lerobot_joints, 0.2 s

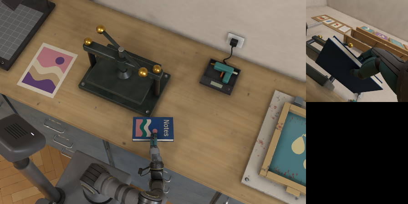R joints 99 65 32 127 -108 -87 2, 365 -117 935, 88 45 -18, 16 8 98, 14, tips 12 28 104, 17 55 105, 3 55 106. Torso joints 532. Camera -242 -388 2645, 40 18 -90, 42 -91 1
{"j1.pos": 98.8, "j2.pos": 65.3, "j3.pos": 32.4, "j4.pos": 127.1, "j5.pos": -108.1, "j6.pos": -86.7, "j7.pos": 2.2, "grip.pos": 18, "thumb_x.pos": 12.3, "thumb_y.pos": 28.4, "thumb_z.pos": 103.9, "index_x.pos": 16.9, "index_y.pos": 55.1, "index_z.pos": 105.3, "middle_x.pos": 3.0, "middle_y.pos": 55.5, "middle_z.pos": 105.7, "t1.pos": 532.2}

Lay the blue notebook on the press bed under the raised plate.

{"j1.pos": 94.3, "j2.pos": 63.0, "j3.pos": 36.4, "j4.pos": 130.8, "j5.pos": -106.7, "j6.pos": -81.6, "j7.pos": 2.2, "grip.pos": 0, "thumb_x.pos": 14.8, "thumb_y.pos": 50.1, "thumb_z.pos": 94.6, "index_x.pos": 16.9, "index_y.pos": 40.1, "index_z.pos": 100.1, "middle_x.pos": 3.6, "middle_y.pos": 47.2, "middle_z.pos": 102.2, "t1.pos": 532.6}
